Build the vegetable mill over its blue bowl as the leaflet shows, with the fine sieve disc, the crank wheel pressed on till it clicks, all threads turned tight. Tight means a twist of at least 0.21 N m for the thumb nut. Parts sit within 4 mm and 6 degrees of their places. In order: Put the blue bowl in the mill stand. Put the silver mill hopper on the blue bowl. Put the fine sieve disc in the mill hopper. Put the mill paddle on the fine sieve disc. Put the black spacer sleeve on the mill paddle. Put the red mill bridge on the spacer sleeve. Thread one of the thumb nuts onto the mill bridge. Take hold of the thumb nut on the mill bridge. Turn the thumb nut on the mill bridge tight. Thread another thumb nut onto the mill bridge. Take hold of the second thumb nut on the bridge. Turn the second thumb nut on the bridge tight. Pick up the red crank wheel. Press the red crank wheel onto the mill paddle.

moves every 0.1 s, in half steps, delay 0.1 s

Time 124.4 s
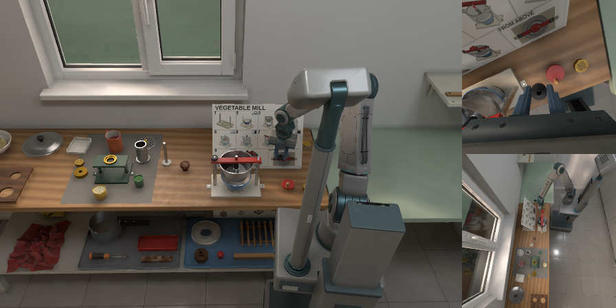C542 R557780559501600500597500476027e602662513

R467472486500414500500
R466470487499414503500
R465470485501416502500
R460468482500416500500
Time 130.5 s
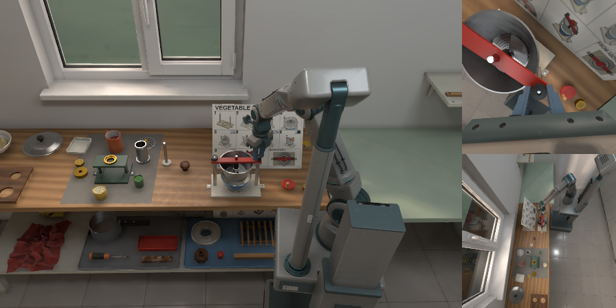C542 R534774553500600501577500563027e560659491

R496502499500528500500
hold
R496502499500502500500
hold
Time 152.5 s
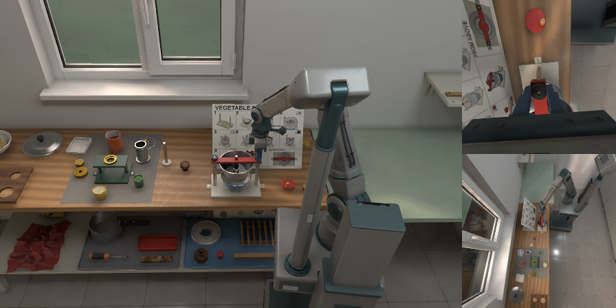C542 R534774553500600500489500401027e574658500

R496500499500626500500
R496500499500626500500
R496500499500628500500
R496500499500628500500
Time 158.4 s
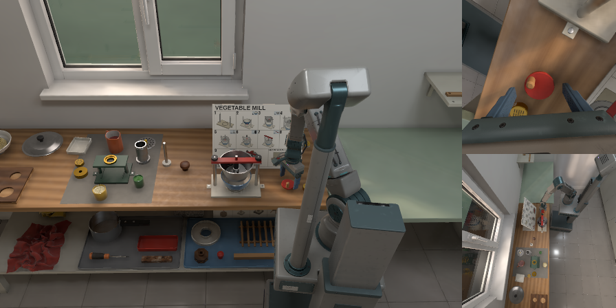C542 R569809552500600500447500585084e564671515

R501520497
R500510500
R500504500
hold
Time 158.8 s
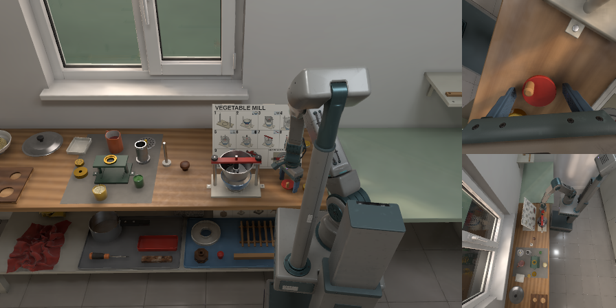C542 R569814552500600500447500585084e565674519

R500500500500500500460
R499500498500500500460
R500500500500500500460
R500500500500500500490
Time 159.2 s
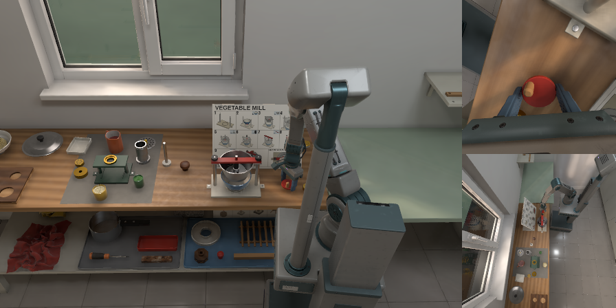C542 R569814552500600500447500585059e565674519

R500500500500500500490
R500500500500500500490
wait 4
R502484499
R500464500500502500500
R497438499500508500500
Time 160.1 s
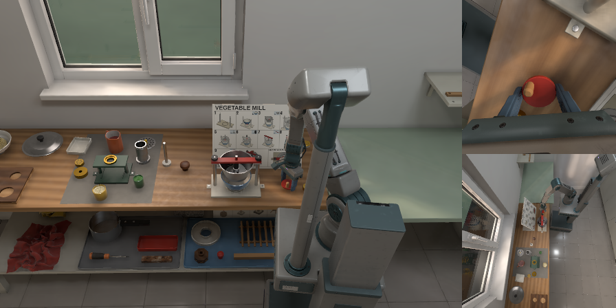C542 R569814552500600500447500585058e565674518

R496420499502518499500
R491404499500530500500
R485396499500540500500e483454411
R474392499499548498500e482460409
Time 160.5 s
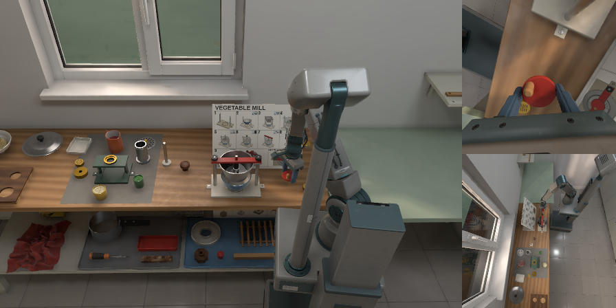C542 R568798552500600501458499591058e564665506

R461396497499554498500
R448402497499556498500
R435412497500558500500
R420426495500560500500
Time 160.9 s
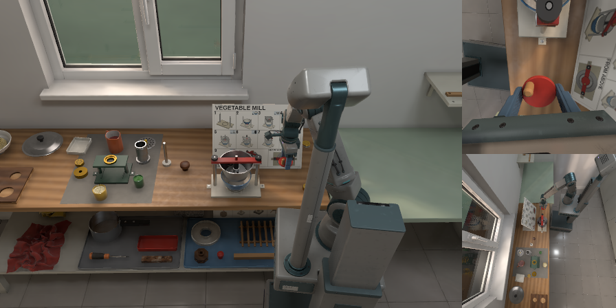C542 R561777551500600500492500600058e562657488

R409440494498560501500
R398456494498556501500
R394466495500554500500
R391476492500550500500
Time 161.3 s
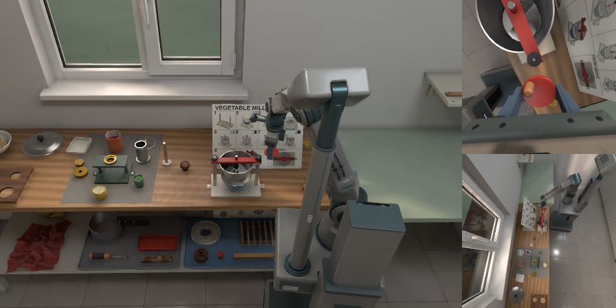C542 R544764551500600500533500594058e557657478

R394480493500544500500
R404490494500530500500
R420498496501518502500e455528488
R448508497501508502500
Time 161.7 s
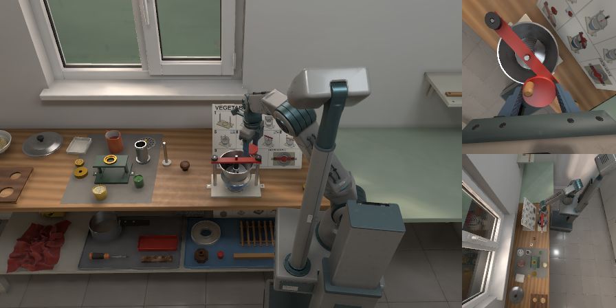C542 R522760550500600500560500580058e546662474

R471512497
R489510500
hold
R500500500
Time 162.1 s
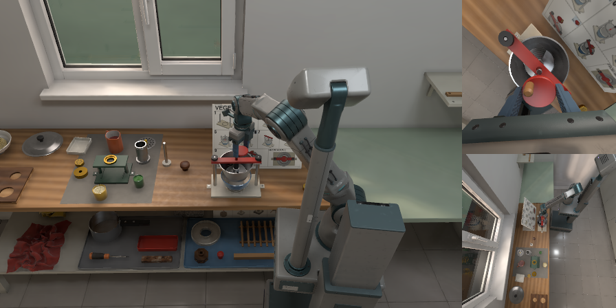C542 R515762549500600500562500578058e541666474

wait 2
R494506506
R486512514
R480518520
R480522520
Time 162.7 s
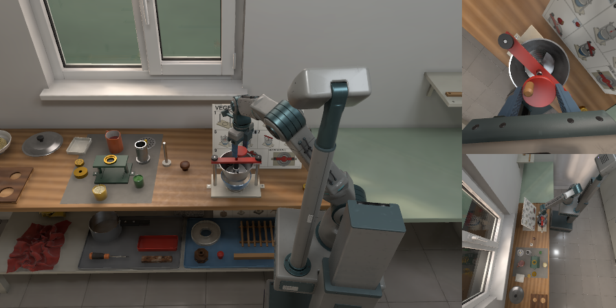C542 R513763550500600500562500578058e540667475

R488522513
R496518506
R500516500
R500516500
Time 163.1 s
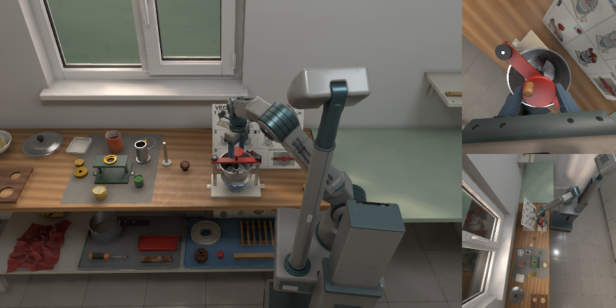C542 R510767553500600500562500578058e536671478

R500518500
R500516500
hold
hold
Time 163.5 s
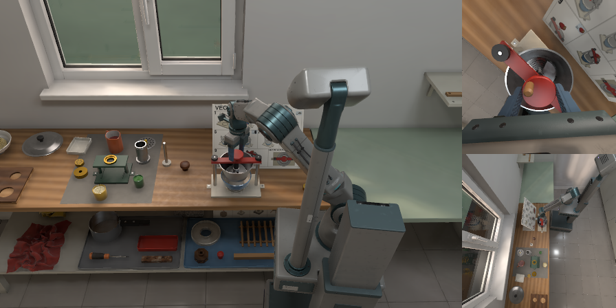C542 R510771553500600500562500578058e535672479

hold
R502506499
R502512499
R500518500
R500524500
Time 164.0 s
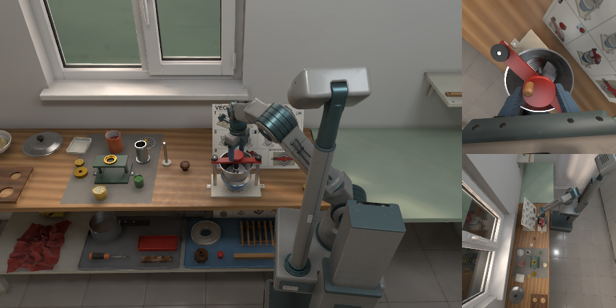C542 R510771553499600501562500578058e535672479

R500526500
R500526500
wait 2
R500522500
R499514498
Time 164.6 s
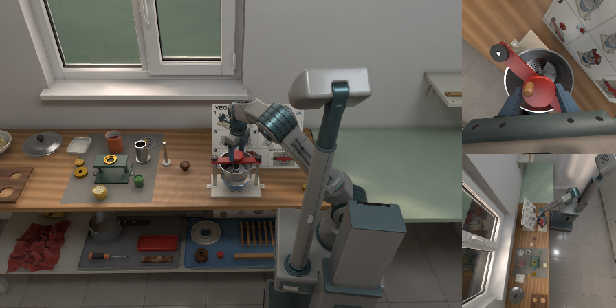C542 R510772553499600501562500578058e535672479

R499508498
R500502500
R502498499
R502494499
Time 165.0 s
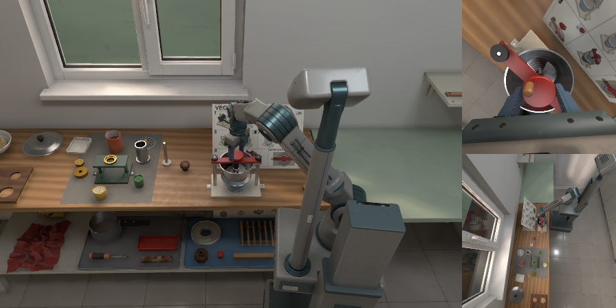C542 R510772553499600501562500578058e535672479

R502492499
hold
R500494500
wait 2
R500498500
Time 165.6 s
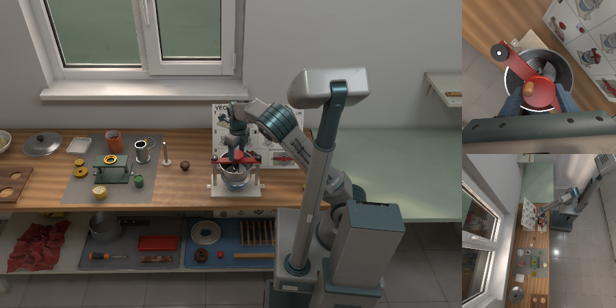C542 R511771553500600500562500578058e536672479

R500502500
hold
R502502499498500501518
hold
hold
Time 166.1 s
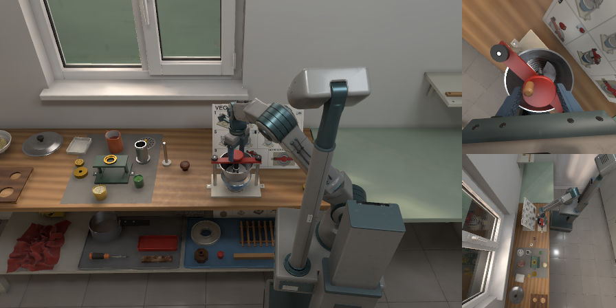C542 R510771553500600500562500578076e535672479

hold
R499498498
R500482500
R500460500500500500504
R502432499
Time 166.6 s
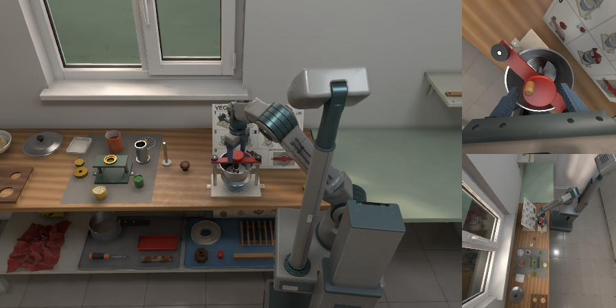C542 R510770553499600500562501578076e536671479

R505414496500500500515
R516408486
R528416471500500500512
R538428459e554456455
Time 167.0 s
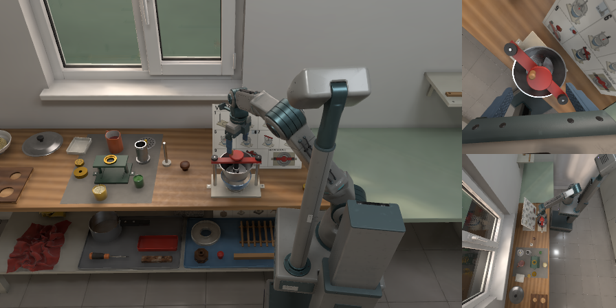C542 R512755552499600500562501578095e542665475

R542444456500500500503
R535462462
R525478474
R513490489499500498500
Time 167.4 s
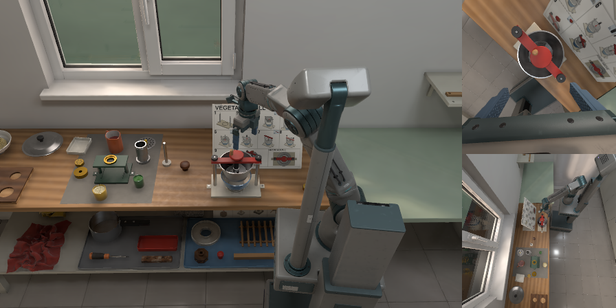C542 R519743544499600500562501578110e554657467

hold
hold
hold
hold
